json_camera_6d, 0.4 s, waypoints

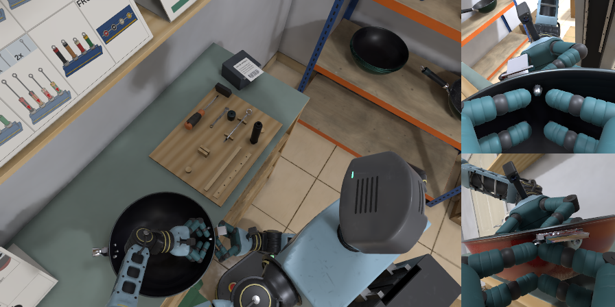R -64 270 1016, -92 -10 -39, -16 -80 58, 0, tips 19 -8 109, 19 8 109, -19 6 111, -19 -7 112. L -70 263 1018, 77 11 63, 2 98 -20, 12, tips 19 14 109, 19 -14 109, -19 -14 109, -19 14 109. Base. Camera 1090, 9 -46 -88
{"right": {"position": [-0.064, 0.270, 1.016], "rotation": [0.366, -0.594, -0.716, -0.158, -0.798, 0.582], "gripper": 0.000, "thumb": [0.019, -0.008, 0.109], "index": [0.019, 0.008, 0.109], "middle": [-0.019, 0.006, 0.111], "ring": [-0.019, -0.007, 0.112]}, "left": {"position": [-0.070, 0.263, 1.018], "rotation": [0.637, -0.162, -0.754, 0.019, 0.981, -0.195], "gripper": 0.012, "thumb": [0.019, 0.014, 0.109], "index": [0.019, -0.014, 0.109], "middle": [-0.019, -0.014, 0.109], "ring": [-0.019, 0.014, 0.109]}, "base": [0.000, 0.000, 0.000]}

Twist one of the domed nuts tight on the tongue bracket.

{"right": {"position": [-0.063, 0.270, 1.016], "rotation": [0.366, -0.594, -0.716, -0.158, -0.798, 0.581], "gripper": 0.000, "thumb": [0.019, -0.004, 0.106], "index": [0.019, 0.002, 0.105], "middle": [-0.019, 0.004, 0.109], "ring": [-0.019, -0.004, 0.111]}, "left": {"position": [-0.068, 0.271, 1.015], "rotation": [0.606, -0.560, -0.565, 0.232, 0.803, -0.548], "gripper": 0.012, "thumb": [0.019, 0.014, 0.109], "index": [0.019, -0.014, 0.109], "middle": [-0.019, -0.013, 0.108], "ring": [-0.019, 0.013, 0.109]}, "base": [0.000, 0.000, 0.000]}
